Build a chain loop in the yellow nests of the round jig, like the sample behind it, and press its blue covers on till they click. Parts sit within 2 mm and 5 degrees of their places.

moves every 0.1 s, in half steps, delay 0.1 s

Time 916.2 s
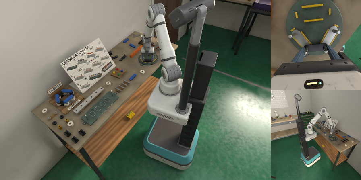C548 R506777587500600500599500488078e522639540

hold
hold
hold
hold
R500470500
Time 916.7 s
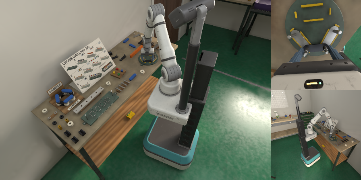C548 R506777587500600500599500488087e522640540

R500440500
R501414498
R503406499
R502408501
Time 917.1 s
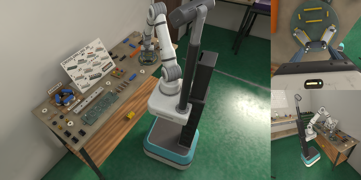C548 R506765587500600501599501488087e525632530

R500420500
R500444500
R500466500
R500484500
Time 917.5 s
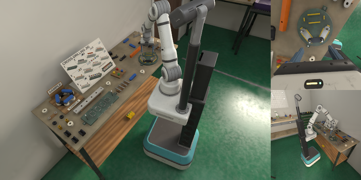C548 R506750587499600500599501488087e528627522

hold
hold
hold
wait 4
B498500503
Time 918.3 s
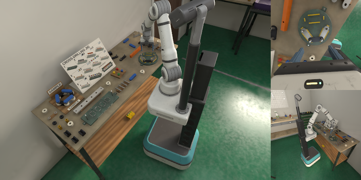C548 R506749587500600500599501488087e528627522

B494500511
B487500525
R501500498 B480499542
B473499557
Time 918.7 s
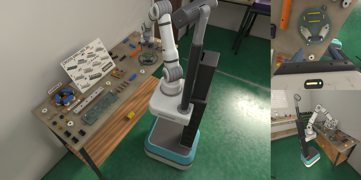C548 R506749583500600500600500491087e531627519

R498500499 B467499572
R498500499 B462498586
B458498598
B456498609
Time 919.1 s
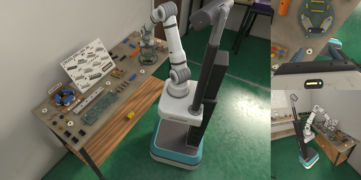C548 R504749570499600500600500506087e538627510

R498500499 B454497617
B455497621
R498500499 B457497623
B459495622
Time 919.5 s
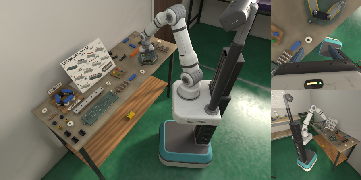C548 R502749549499600500596501527087e548627499

B461493616
B466495604
R500500500 B472496589
B477493571
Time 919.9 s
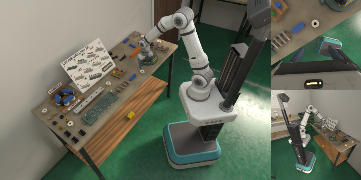C548 R499749525500600500587500550087e555627488

R505500509 B483493551
B492495531
R495500496 B499494517
R500502504 B506493514
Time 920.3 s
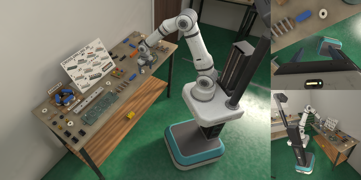C548 R499749520499600500584501555087e558627485

B512494520
B519494531
B526495544
B533496559
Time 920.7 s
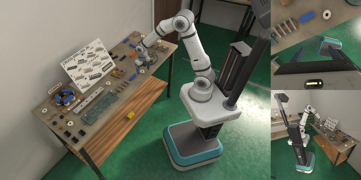C548 R490749516499600500583501556087e551627482

R496500498 B539498572
R497500496 B544499583
B549501591
B552503595
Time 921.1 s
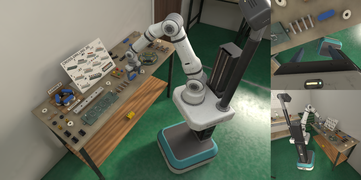C548 R467749496499600500576501565087e533627471

B555505598
B556506595
B557508594
R499500497 B556509590
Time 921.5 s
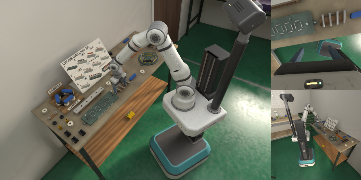C548 R445749468500600500565500576087e511627452

B554511586
B551513577
B547514565
B543515551
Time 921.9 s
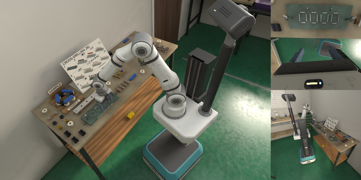C548 R423749427500600500546500589087e493627428

R503498504 B538516536
R502500501 B531517528
B524517519
B518519509
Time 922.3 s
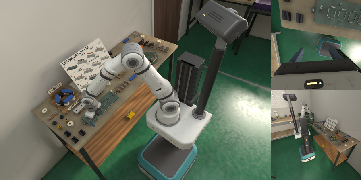C548 R416749407500600500537500593087e484627412

B511519502
R501500503
R502498505
hold
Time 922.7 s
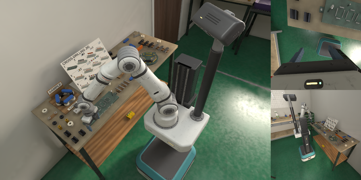C548 R414749404500600500536500593087e482627409

hold
hold
hold
B500500500
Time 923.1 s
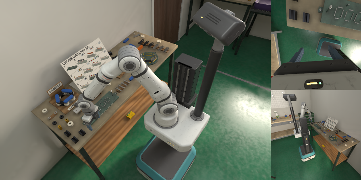C548 R414749404500600500536501593087e482627409

B501500497
B502500491
B503500482
B504500471
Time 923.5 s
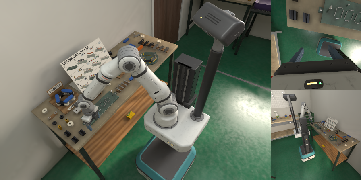C548 R413749404500600500537500593087e481627409

R499500502 B506499460
B508499449
R499500502 B510499439
B511498429
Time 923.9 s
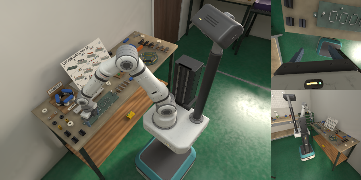C548 R410749412500600500545501589087e478627412

R501500503 B512498420
B514497412
B515496405
B516495398
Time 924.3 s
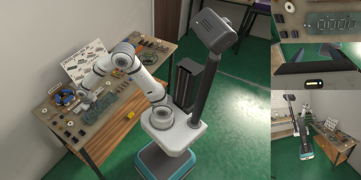C548 R407749430499600500559501581087e474627418

B516494393
R502498501500502500500 B518492390
R499500502 B520490391
B519492394
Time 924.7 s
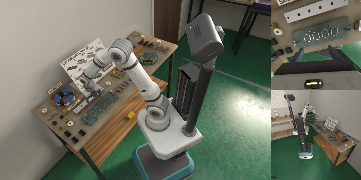C548 R407749457500600500578501563087e469627428

B517492394
B519487401
B519485405
B517488407
